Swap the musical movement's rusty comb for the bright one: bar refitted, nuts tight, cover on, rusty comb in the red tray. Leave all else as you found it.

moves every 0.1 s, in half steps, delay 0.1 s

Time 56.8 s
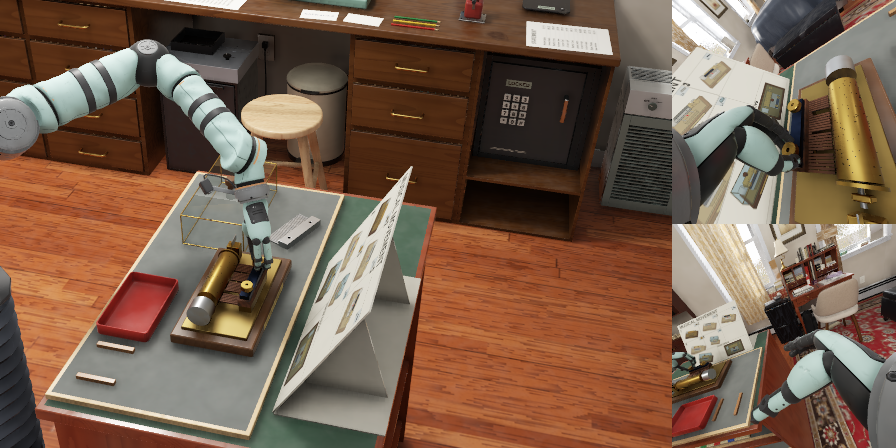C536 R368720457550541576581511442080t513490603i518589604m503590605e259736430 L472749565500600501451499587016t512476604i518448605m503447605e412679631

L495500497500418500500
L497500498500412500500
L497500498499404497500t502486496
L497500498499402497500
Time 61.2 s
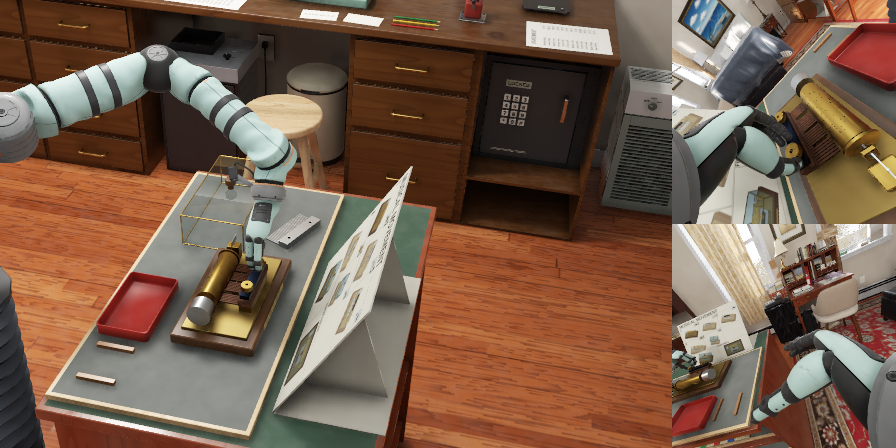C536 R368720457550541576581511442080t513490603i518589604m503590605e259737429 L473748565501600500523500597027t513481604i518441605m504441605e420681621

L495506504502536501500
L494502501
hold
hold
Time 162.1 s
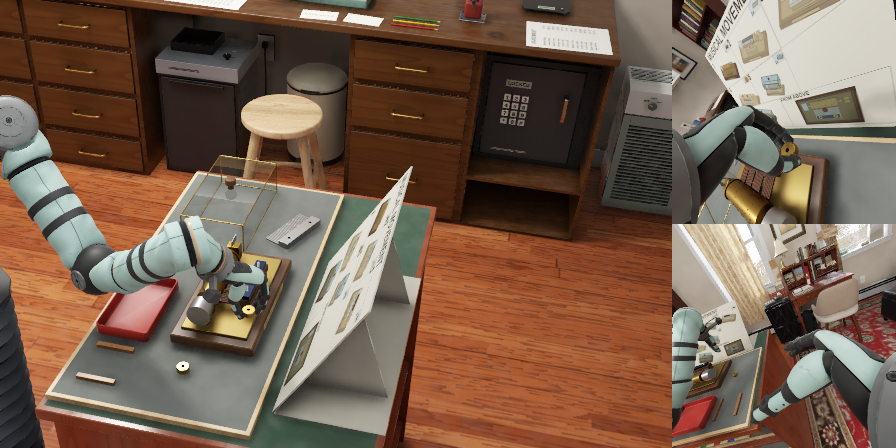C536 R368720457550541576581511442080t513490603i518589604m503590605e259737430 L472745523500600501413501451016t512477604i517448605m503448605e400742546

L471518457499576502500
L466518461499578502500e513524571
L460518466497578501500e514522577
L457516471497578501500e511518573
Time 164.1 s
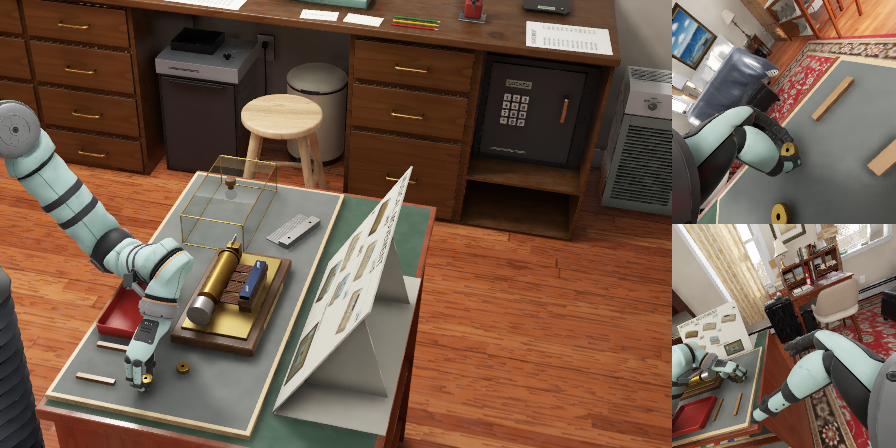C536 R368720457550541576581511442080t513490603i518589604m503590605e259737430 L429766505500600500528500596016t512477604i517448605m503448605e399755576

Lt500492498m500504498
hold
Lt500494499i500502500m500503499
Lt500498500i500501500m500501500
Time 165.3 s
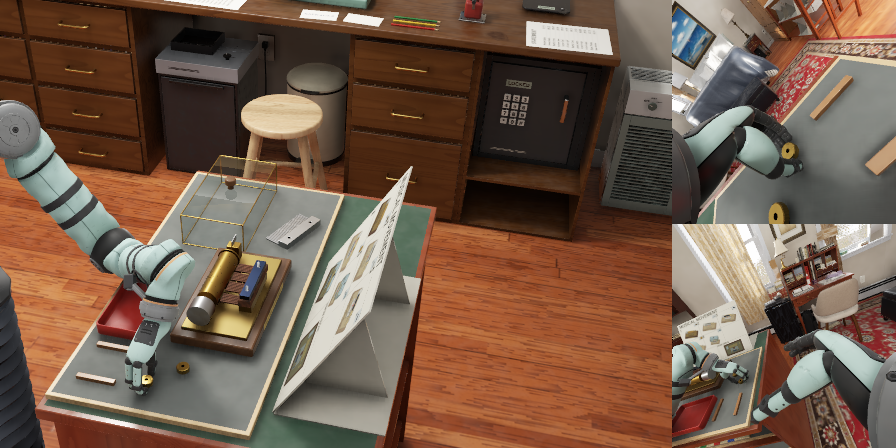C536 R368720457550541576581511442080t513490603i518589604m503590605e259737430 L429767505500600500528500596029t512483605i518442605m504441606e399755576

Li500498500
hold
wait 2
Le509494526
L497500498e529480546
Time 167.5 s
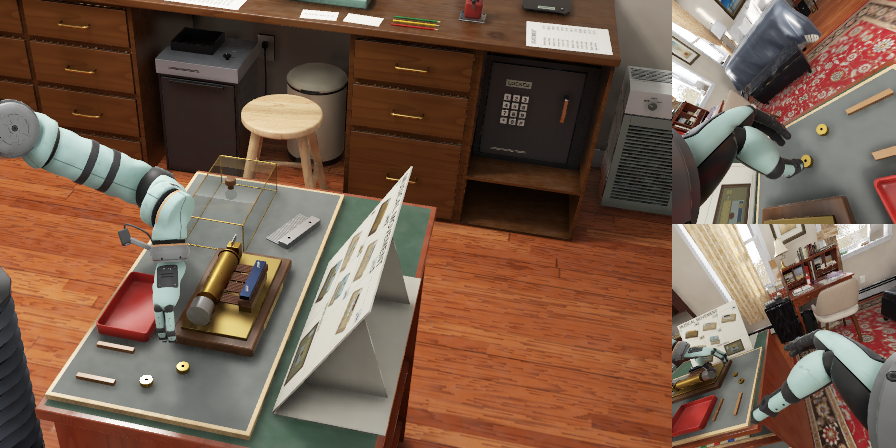C536 R368720457550541576581511442080t513490603i518589604m503590605e259737430 L440746518500600500480500598031t513483604i518439605m504439605e417733601

L557482570502426501500e484478567
L557486570502428501500e484478559
L560488572501428498500e483480554
L559494573501432498500e482484548
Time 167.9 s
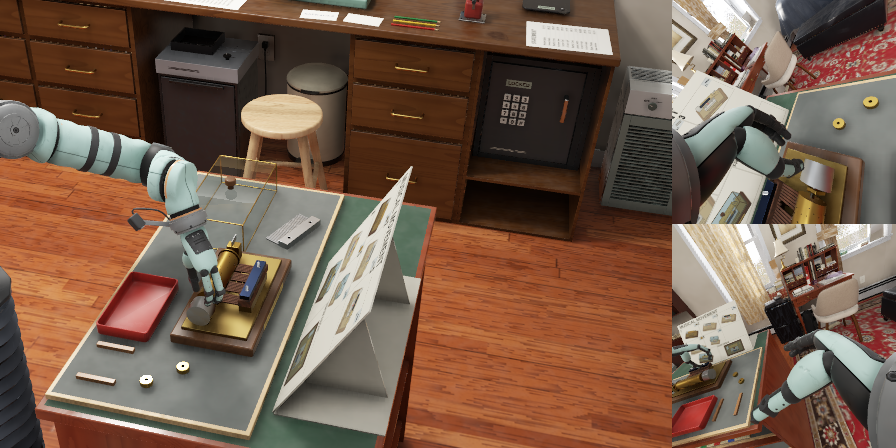C536 R368720457550541576581511442080t513490603i518589604m503590605e259737430 L453741535500600499431500572031t513483604i518439605m504439605e416726613

L557500572503440499500e482488541
L551508563502452501500
L541512550502464501500
L528516533503476499500
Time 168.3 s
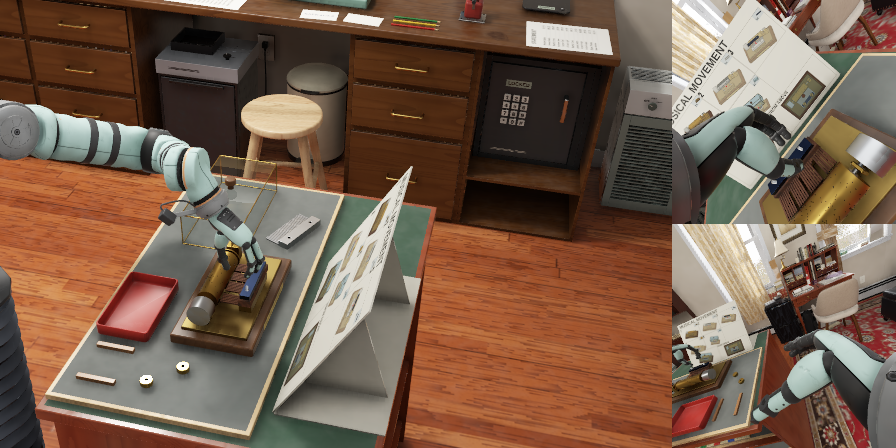C536 R368720457550541576581511442080t513490603i518589604m503590605e259737430 L466741551500600499406500535031t513483604i518439605m504439605e414722619

L515518520501484498500
L504512508
hold
hold
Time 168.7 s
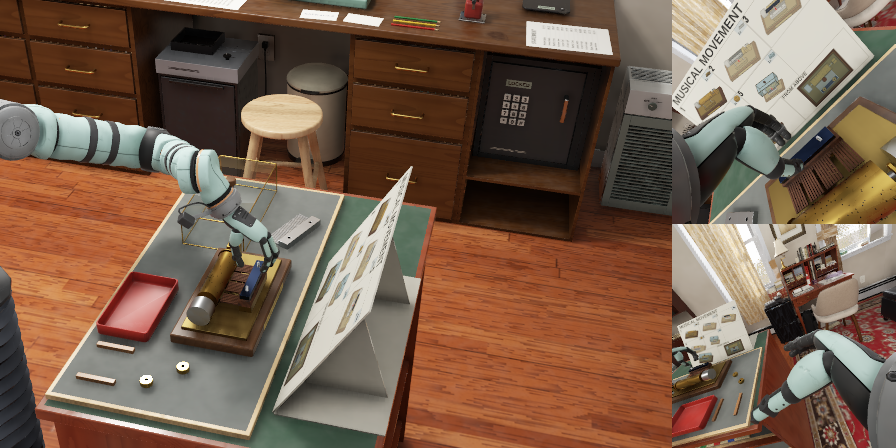C536 R368720457550541576581511442080t513490603i518589604m503590605e259737430 L471744556500600499402500522031t513483604i518439605m504439605e413723621

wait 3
L496500495
hold
hold
L495520497
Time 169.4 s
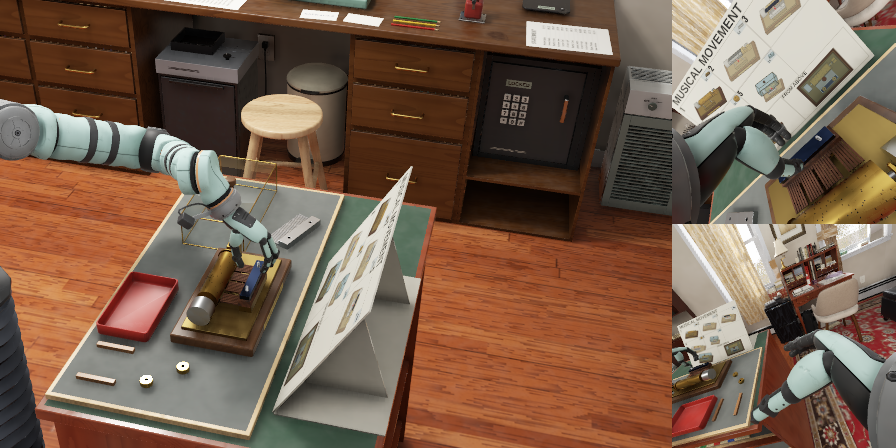C536 R368720457550541576581511442080t513490603i518589604m503590605e259737430 L471744556500600500403500522031t513483604i518439605m504439605e413723621

L495538497502500501500
L497536498
L498526496
hold
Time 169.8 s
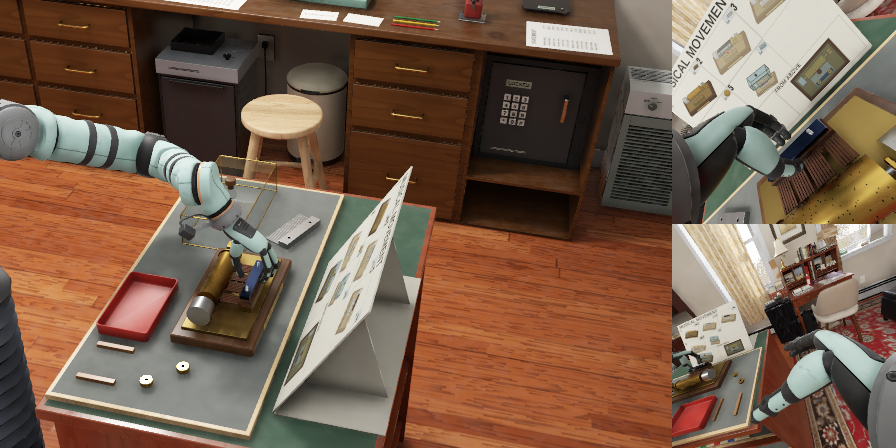C536 R368720457550541576581511442080t513490603i518589604m503590605e259737430 L471751556500600501402500522031t513483604i518439605m504439605e411726621

L495504497
hold
hold
Lt500497500i500502500m500503500
Lt500495500i500504500m500505500
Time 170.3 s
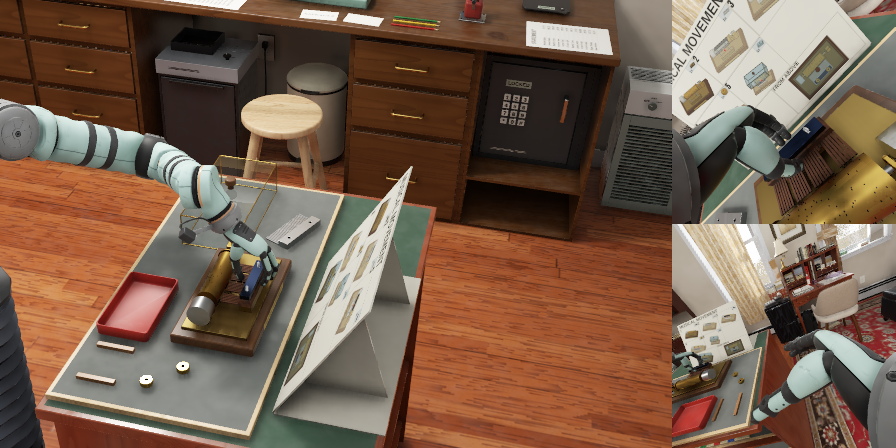C536 R368720457550541576581511442080t513490603i518589604m503590605e259737430 L471752556500600500403500522031t513483604i518439605m504439605e411727621

Lm500505500
Lt500495500i500504500m500505500
Lt500496500i500504500m500505500
Lt500496500i500504500m500506500
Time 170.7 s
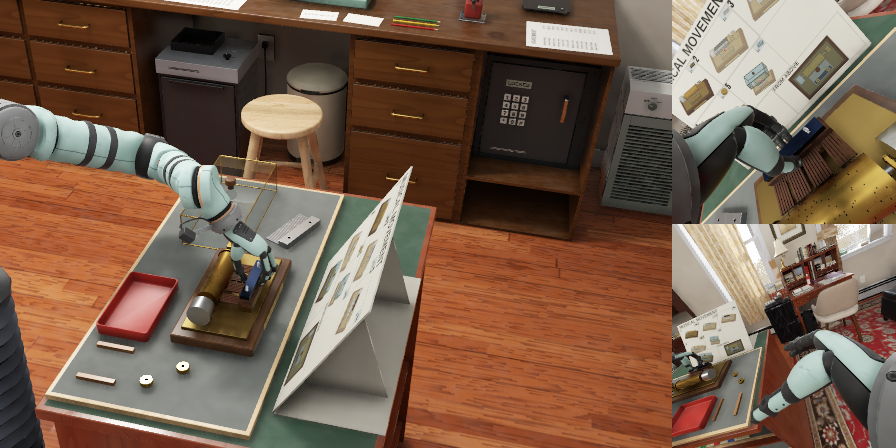C536 R368720457550541576581511442080t513490603i518589604m503590605e259737430 L471752556500600500403500522022t513478604i518443605m504444605e411727621

Lt500496500i500504500m500501500
Lt500501500i500504500
Lt500499500i500501500m500502499
Lt500494498i500502499m500505498
Lt501488497i500505498m500506498
Lt501485496i500507498m500507498
hold
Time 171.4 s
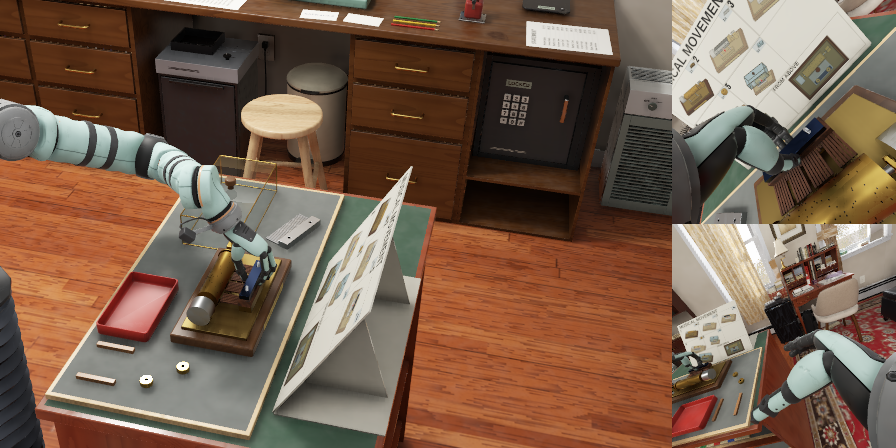C536 R368720457550541576581511442080t513490603i518589604m503590605e259737430 L471752556500600500403500522016t513475604i518447605m503447606e411727621

L495496497t501487496i499507498
L497490498
L497482498i499508497
L496476495
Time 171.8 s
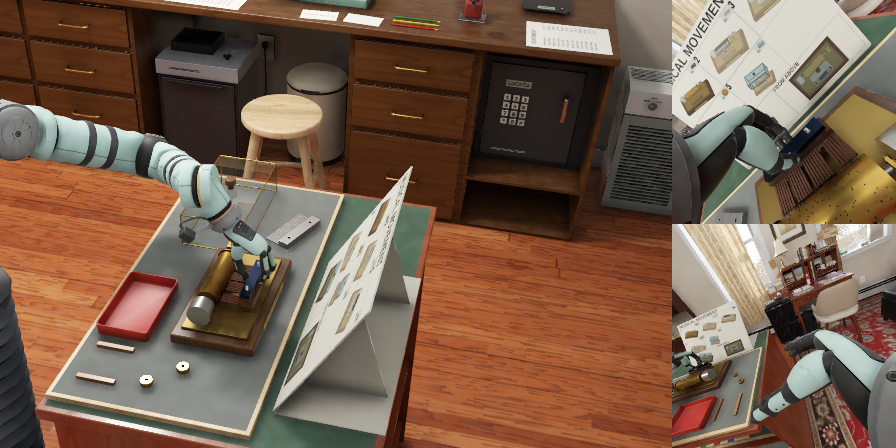C536 R368720457550541576581511442080t513490603i518589604m503590605e259737430 L471751556500600501403500522014t513474604i517447605m503447606e411727621

L496470495
L497468498
L497478498
hold
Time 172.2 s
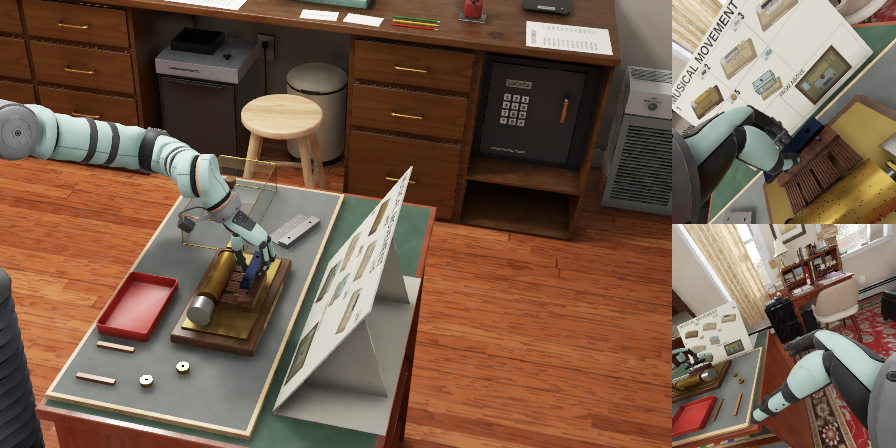C536 R368720457550541576581511442080t513490603i518589604m503590605e259737430 L471745556500600500403500522014t513474604i517447605m503448606e413723621

hold
hold
L494486484
L489476466499498502500e507502486
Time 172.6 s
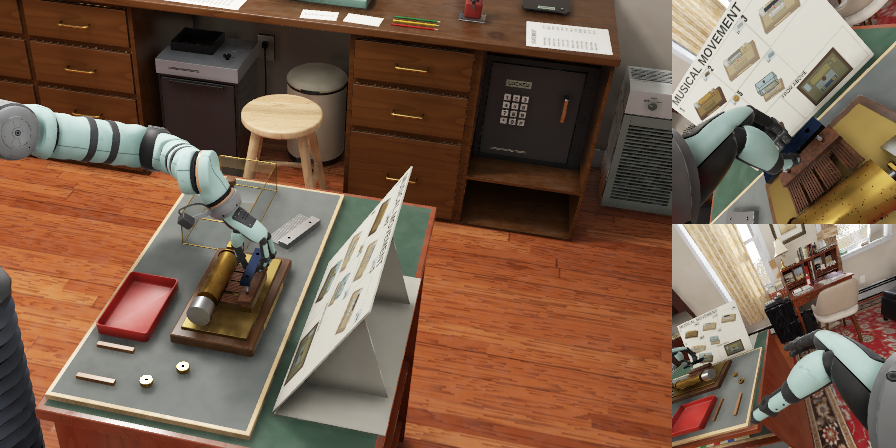C536 R368720457550541576581511442080t513490603i518589604m503590605e259737430 L471744556500600500403500522014t513474604i517447605m503448606e413722621

L484476441499496502500
L481482420500494500500
L477492405500494500500
L475500401500492500500
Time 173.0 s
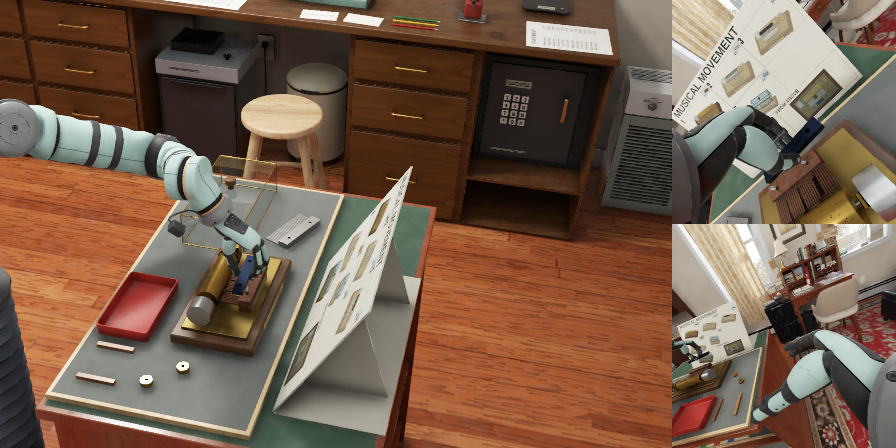C536 R368720457550541576581511442080t513490603i518589604m503590605e259737430 L468739542500600500402500519014t513474604i517447605m503448606e419721611

L474510403500492500500
L474520406499492502500e505526431
L475532408497490501500
L476544414498490499500
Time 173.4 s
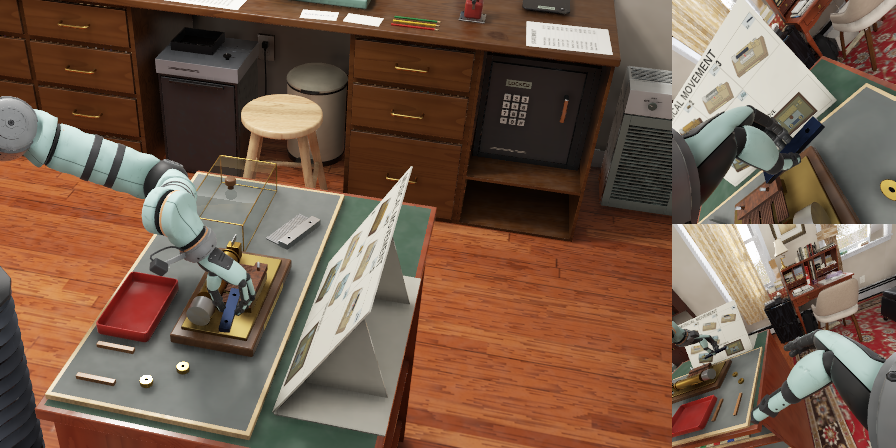C536 R368720457550541576581511442080t513490603i518589604m503590605e259737430 L464743521499600500401499512014t513474604i517447605m503448606e424724591

L480556426498492499500
L483566443498494499500
L488564463498496499500
L492558480500496500500
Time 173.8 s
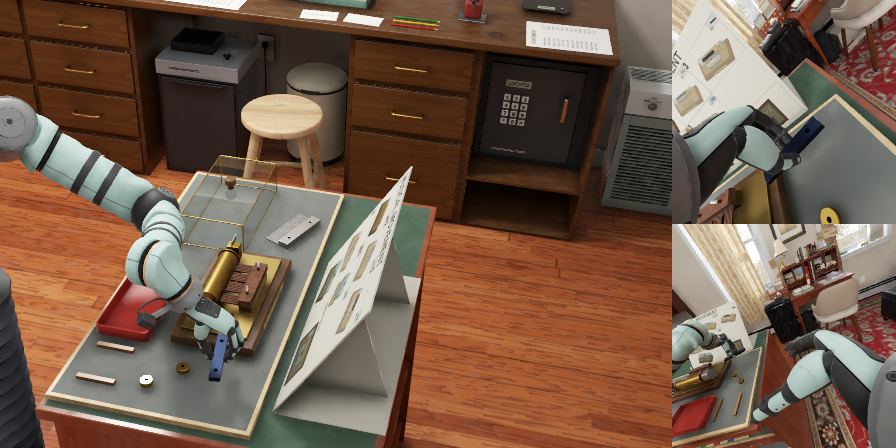C536 R368720457550541576581511442080t513490603i518589604m503590605e259737430 L460755506500600500400500507014t513474604i517447605m503448606e421730576

L493548493
L496536499
L497526501
L497518501
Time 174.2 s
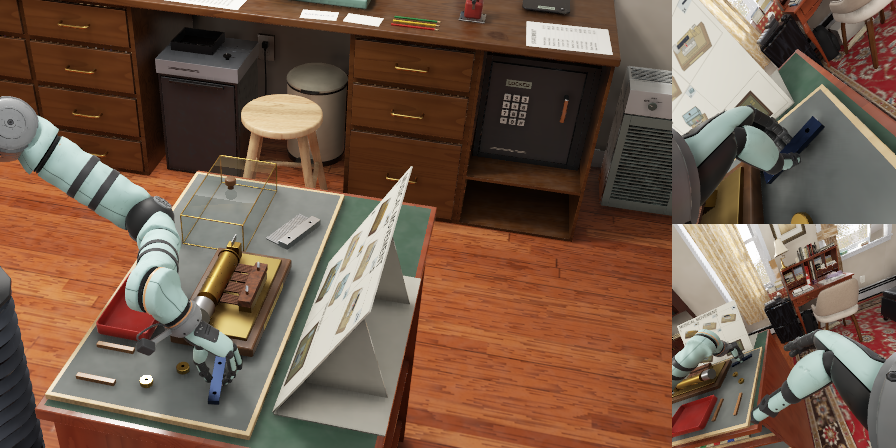C536 R368720457550541576581511442080t513490603i518589604m503590605e259737430 L460765504499600500400499505014t513474604i517447605m503448606e419734574

hold
L497502498
hold
hold
hold
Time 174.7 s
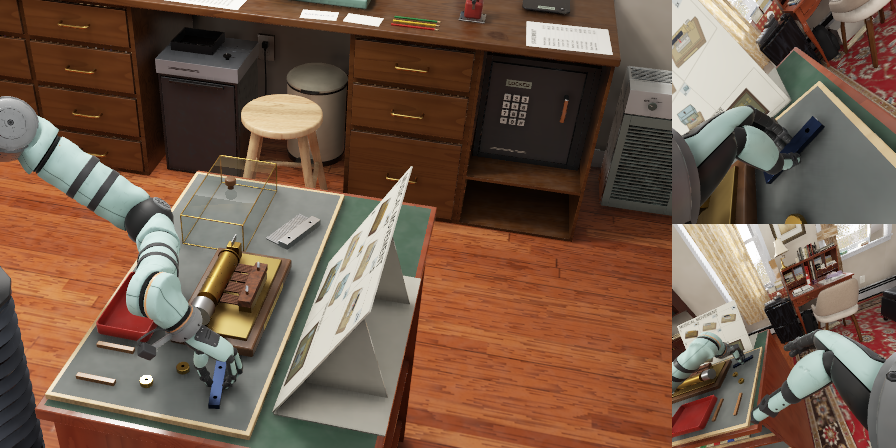C536 R368720457550541576581511442080t513490603i518589604m503590605e259737430 L460767504500600500400500505014t513474604i517447605m503448606e418735575

Lt500487496i500507498m501507497
L496500502
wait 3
Lt500493498i500503499m500503498
Lt500499500i499500500m500501500
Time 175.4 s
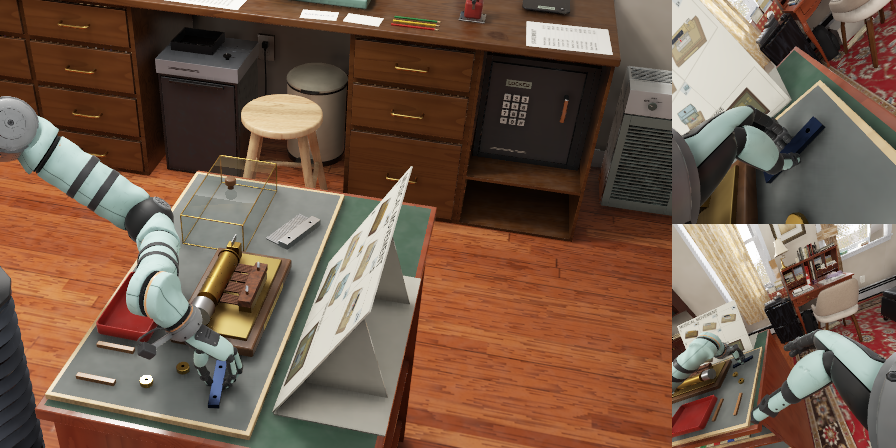C536 R368720457550541576581511442080t513490603i518589604m503590605e259737430 L460767505500600500400500505014t513474604i517447605m504448606e418735575

Lt500501500i500499500m500499500
Lt500502500i500498500m500498500
Lt500502500i500498500m500498500
Lt500502500i500497500m500497500
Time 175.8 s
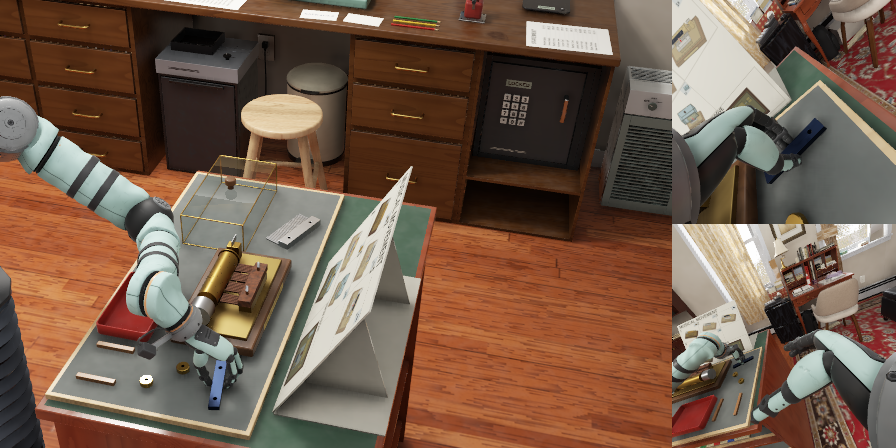C536 R368720457550541576581511442080t513490603i518589604m503590605e259737430 L460767505500600500400500505018t513476605i517446605m504446606e418735575

Lt500506500i500494500m500493500
hold
hold
Lm500498499
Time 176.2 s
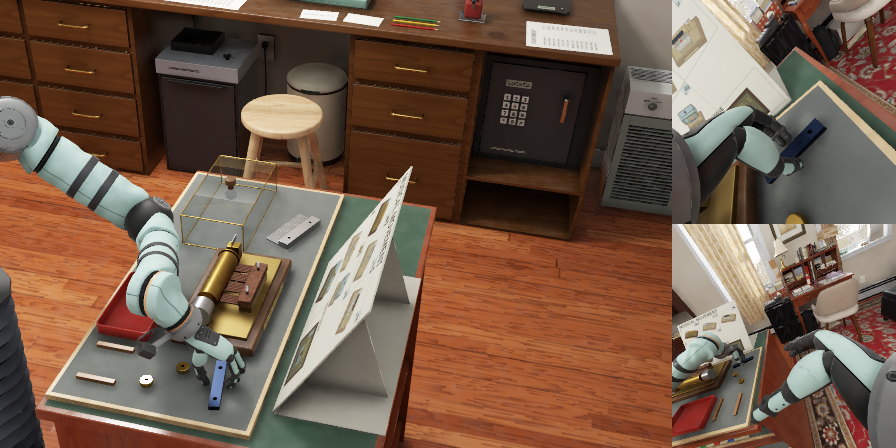C536 R368720457550541576581511442080t513490603i518589604m503590605e259737430 L460767505500600500400500505029t513482605i517440605m504440606e418735575

hold
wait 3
L497480501497500501500t500503500i500497500m500498500
L498456506
L504438527492502502500t500502500
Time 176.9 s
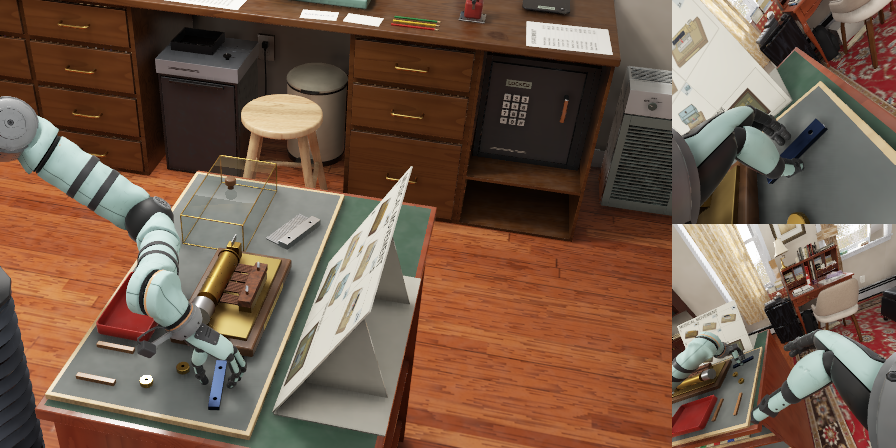C536 R368720457550541576581511442080t513490603i518589604m503590605e259737430 L460765505499600499400499505032t513483605i517439605m504438605e418735575

L509430552483504503500e517474589
L514438577477508506500e508474621
L517450593472510505500
L519462602471510504500
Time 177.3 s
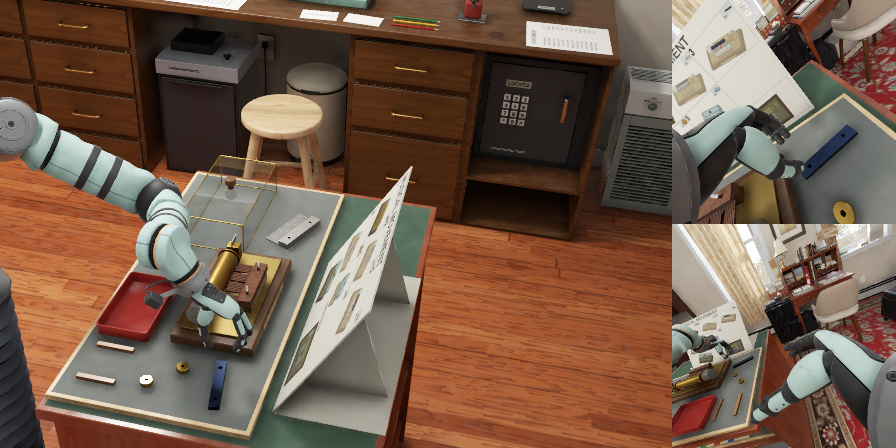C536 R368720457550541576581511442080t513490603i518589604m503590605e259737430 L462751515497599487400498509036t512485605i517436605m504437605e421730589

L521472605469510506500
L521480605469510506500
L519486604472510503500e430504612
L517496596476508500500
